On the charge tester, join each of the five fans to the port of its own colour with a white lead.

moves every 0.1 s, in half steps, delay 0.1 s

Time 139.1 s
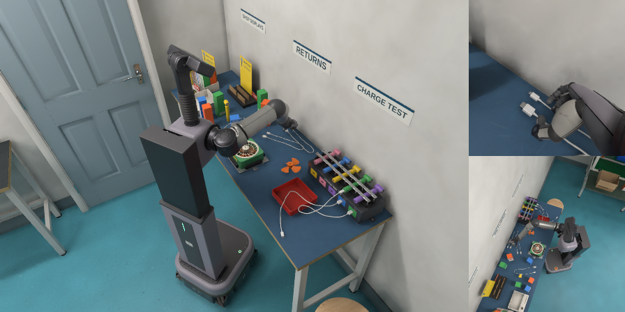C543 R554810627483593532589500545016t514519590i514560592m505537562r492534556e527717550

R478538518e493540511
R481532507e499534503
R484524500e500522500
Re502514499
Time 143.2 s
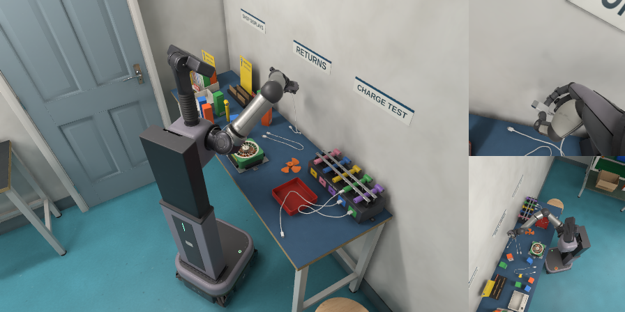C543 R553738619494590543599500513005t515526590i516550592m505538553r492535547e521679525

R502356483507478500500
R499356482505476501500
R493356481505474501500
R483364475505468501500
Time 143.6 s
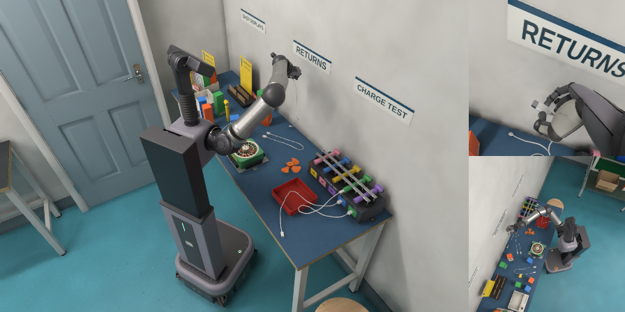C543 R553716617488588545597500525005t515526590i516550592m505538553r492535547e522678516

R470376469505460501500
R457396463505454501500
R445416458504450502500
R438438458503448501500
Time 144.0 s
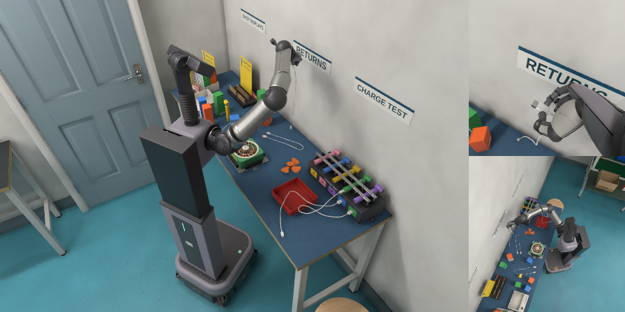C543 R550696612478587545590500543005t515526590i516550592m505538553r492535547e523678511

R434454458503448501500
R430464460503448501500
R429468458501450502500
R429468458502450503500
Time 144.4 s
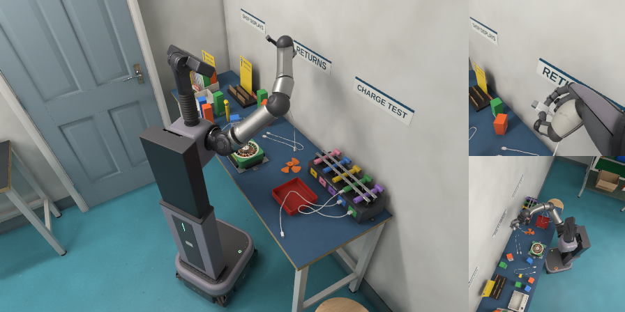C543 R540687605466586538575500567005t515526590i516550592m505538553r492535547e525681505

R429470458501450502500e516522488
R428470461501448502500e515522494
R430470460499448503500e517524502
R430470460500448504500e515520505
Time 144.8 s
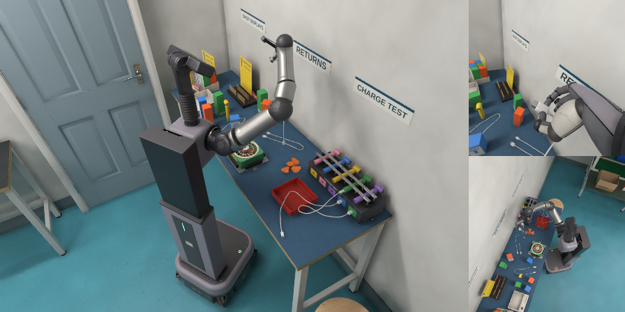C543 R528683598456585528554500584005t515526590i516550592m505538553r492535547e527684502

R430470460500450504500e511514507
R431472462501452502500e508510509
R436472466501456502500e508508514
R450478474501464502500e506508515
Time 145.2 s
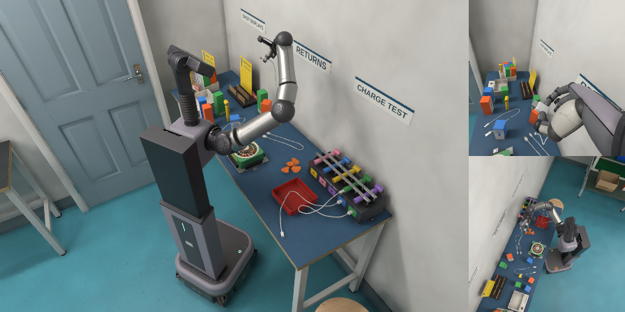C543 R518678592448584515529500596005t515526590i516550592m505538553r492535547e529686503

R469488483
R484494493
hold
hold
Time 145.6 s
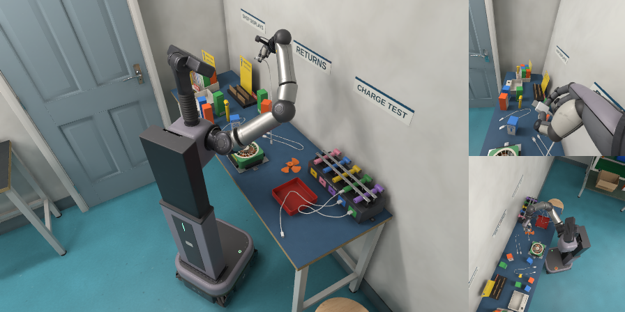C543 R511675588446584508513500599005t515526590i516550592m505538553r492535547e530687504

hold
hold
hold
R498500501
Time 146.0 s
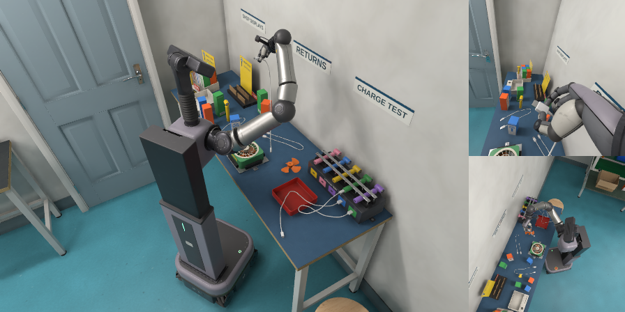C543 R511675588446584507513500599005t515526590i516550592m505538553r492535547e530687504

hold
hold
Rt502511496i501488493r500501500
hold
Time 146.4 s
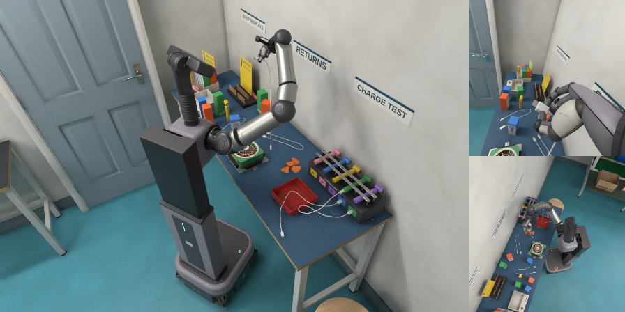C543 R511675588446584507513500599005t515526590i516550592m505538553r492535547e530687504

hold
B500499496
B500497488
R497500499 B499495478
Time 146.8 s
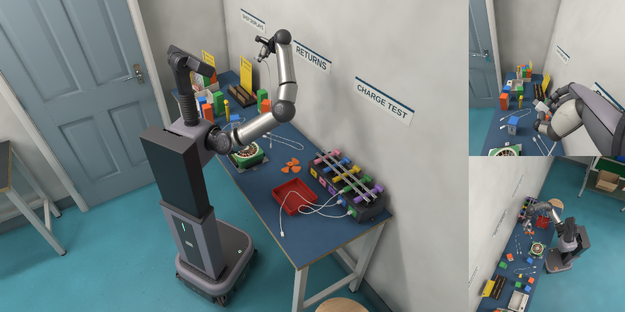C543 R512676588446584508513500599005t516526591i515550592m505538553r492536547e530687504

R499500498 B499492468
B498490459
B498488450
B497486442
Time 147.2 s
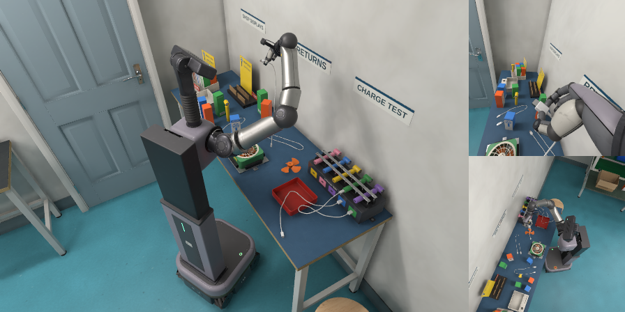C543 R520676579447584512522500598005t516526591i515550592m505538553r492536547e531688494

B497484435
B497483429
B497482424
B497481420
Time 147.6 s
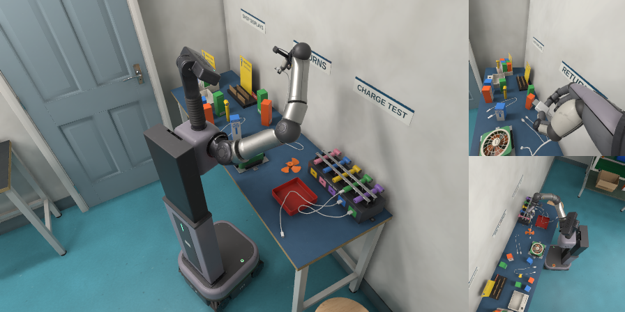C543 R534676557450584521539500592005t516526591i515550592m505538553r492536547e530688471

B496480417
B496479414
B496479413
B496479414
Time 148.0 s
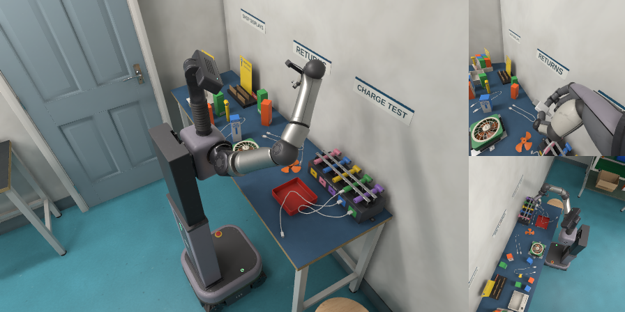C543 R547676525456584533559500580005t516526591i515550592m505538553r492536547e523688443

B496480415
B496480418
Rt499511495 B496481422
B496482427
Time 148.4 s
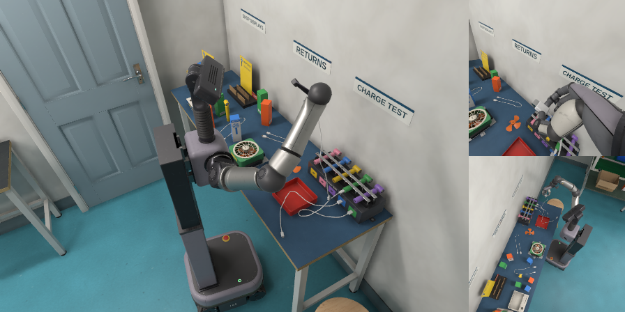C543 R552676490465584542577500564005t516526591i515550592m505538553r492536547e509688416

B497484432
B498485439
B498487447
R500498504498500501500 B498489455
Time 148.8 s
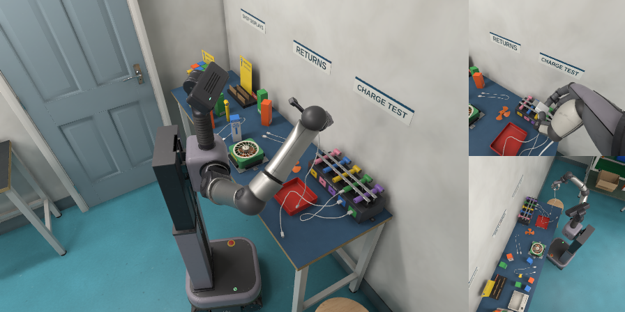C543 R550676461474584548588500547005t515526591i515550592m505538553r492536547e493688397

B498492464
B499494473
B500496483
R500500504
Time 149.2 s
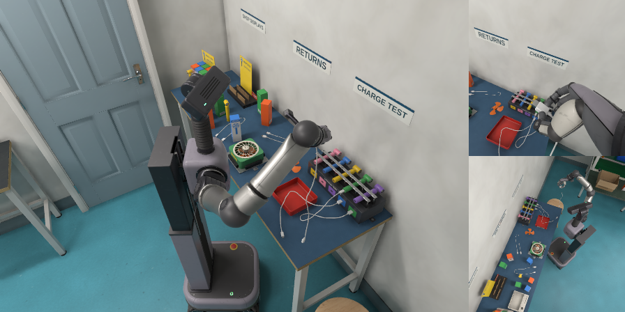C543 R546675445479584550593500537005t515526591i515550592m505538553r492536547e483687388

hold
hold
hold
hold
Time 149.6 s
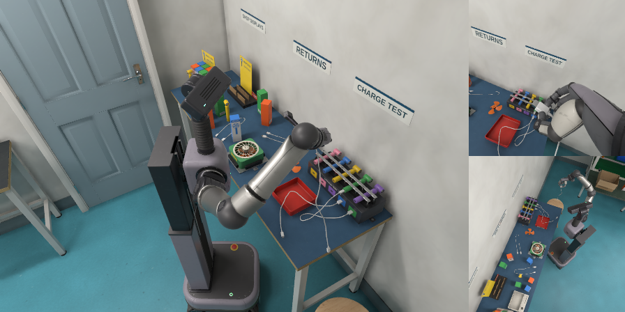C543 R546676444480584551593500536005t515526591i515550592m505538553r492536547e482687387

hold
hold
hold
hold
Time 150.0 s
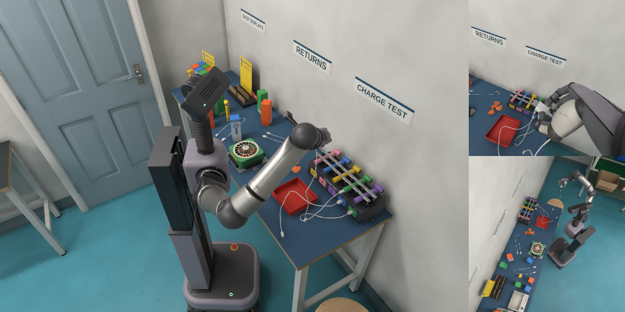C543 R545676444480584551593500536005t515526591i515550592m505538553r492536547e482687387

hold
hold
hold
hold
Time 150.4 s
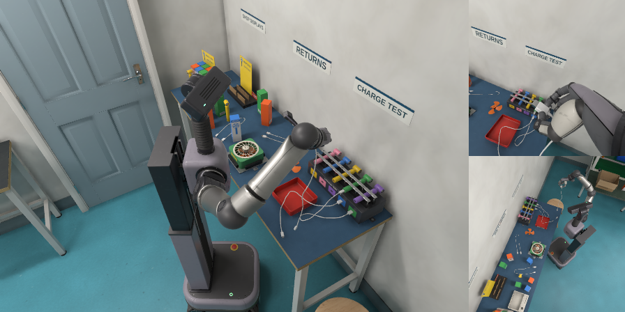C543 R545676444480584551593500536005t515526591i515550592m505538553r492536547e482687387

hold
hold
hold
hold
